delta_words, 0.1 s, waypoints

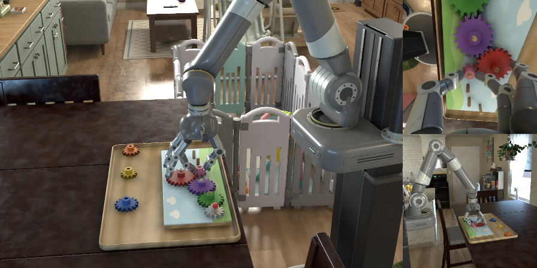R -14 788 1350, 0 100 0, -99 0 -15, 23, tips 0 -25 175, 30 95 176, 0 22 177, -30 95 176. Base. Camera 845, 0 45 89, 100 1 0

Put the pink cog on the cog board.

R right 0 tipaway 0 open 5t500498500i500513493m500503500r500512494 B500500500
